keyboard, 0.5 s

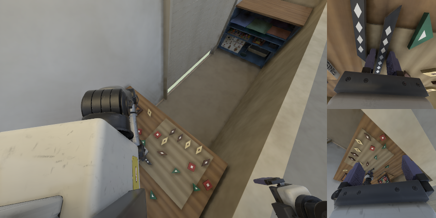R 328 424 -92, 0 100 0, 16 0 -99, 94. L -148 821 72, 0 100 0, 71 0 70, 30. Base. Camera 1668, 0 88 47, 100 0 0

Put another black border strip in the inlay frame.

L> x30
